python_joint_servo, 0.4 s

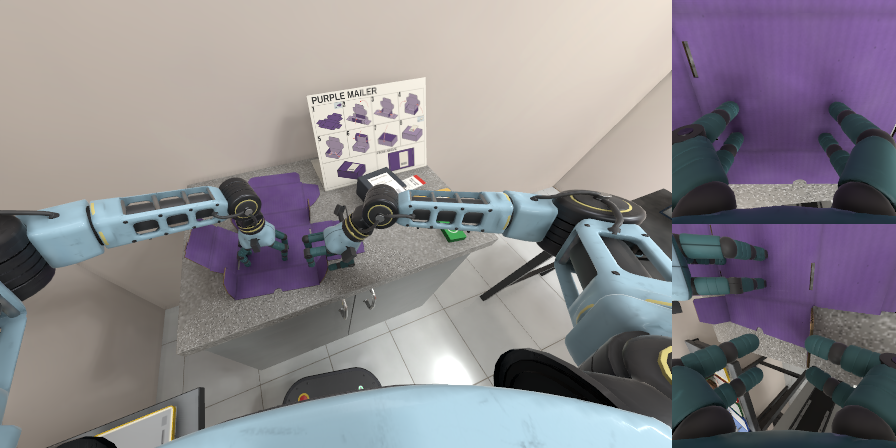R joints 71 47 -90 116 -91 49 -28, 393 -13 69, -1 60 -80, 2 -80 -60, 37, tips 19 -29 113, 19 25 109, -19 29 113, -19 -28 113. L joints 87 35 -107 96 -95 71 -27, 467 124 16, 0 -1 -100, 2 -100 1, 88, tips 19 52 131, 19 -52 131, -19 -53 130, -19 47 131. Torso joints 739. Base. Camera 123 -14 562, 61 -10 -79, -16 -99 0
right.servo_j([1.239, 0.822, -1.574, 2.021, -1.594, 0.857, -0.496])
right.gripper.move(0.037)
right.move_thumb(0.019, -0.029, 0.113)
right.move_index(0.019, 0.025, 0.109)
right.move_middle(-0.019, 0.029, 0.113)
right.move_ring(-0.019, -0.028, 0.113)
left.servo_j([1.512, 0.603, -1.869, 1.672, -1.655, 1.238, -0.464])
left.gripper.move(0.088)
left.move_thumb(0.019, 0.052, 0.131)
left.move_index(0.019, -0.052, 0.131)
left.move_middle(-0.019, -0.053, 0.130)
left.move_ring(-0.019, 0.047, 0.131)
torso.move(0.739)
base.move(0.000, 0.000, 0.000)

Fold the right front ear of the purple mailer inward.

right.servo_j([1.232, 0.631, -1.586, 1.925, -1.673, 0.841, -0.383])
right.gripper.move(0.042)
right.move_thumb(0.019, -0.028, 0.113)
right.move_index(0.019, 0.030, 0.114)
left.servo_j([1.495, 0.591, -1.880, 1.657, -1.665, 1.226, -0.465])
left.move_middle(-0.019, -0.052, 0.131)
left.move_ring(-0.019, 0.052, 0.131)
torso.move(0.738)
